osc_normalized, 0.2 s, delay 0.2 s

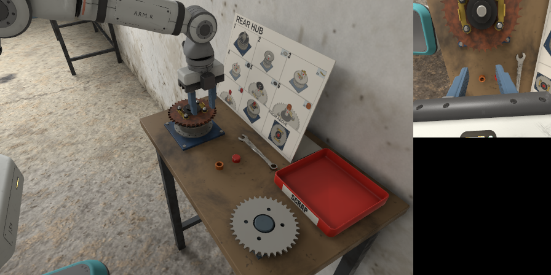R 710 38 149, 0 0 -100, 99 14 0, 46. Base. Camera 498 -594 605, 25 72 -65, 93 -36 -4

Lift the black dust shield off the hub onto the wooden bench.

[-0.017, 0.215, -0.081, 0.000, 0.000, 0.000, 0.16, 0.000, 0.000, 0.000]
